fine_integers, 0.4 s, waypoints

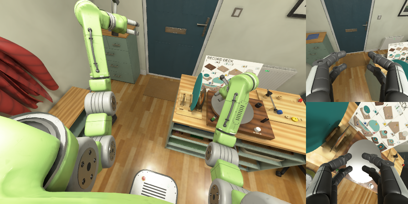R 652 -279 267, 53 -14 -84, 50 -74 44, 23, tips 18 -20 147, 18 20 146, -18 20 147, -18 -20 146. L 723 300 548, 87 -20 -45, -22 -97 0, 52, tips 18 34 146, 18 -34 147, -18 -35 147, -18 35 147. Base. Head 15 54. Camera 106 18 812, 57 15 -81, 26 -97 0
65176,-27944,26749,25793,9143,6713,2343,1842,-1966,14667,1842,1977,14648,-1842,2007,14651,-1842,-1968,14627,72252,30016,54845,25665,-2901,15753,5245,1843,3401,14625,1842,-3445,14664,-1842,-3456,14671,-1842,3461,14685,0,0,0,2595,9417

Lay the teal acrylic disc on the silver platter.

69800,-18609,32682,30040,2983,3195,2355,1843,-1963,14670,1842,2001,14631,-1842,2003,14656,-1842,-1994,14642,72225,30159,54837,25662,-2917,15747,5234,1843,3470,14625,1842,-3420,14663,-1842,-3425,14667,-1842,3478,14679,-5,17,3,2594,9415
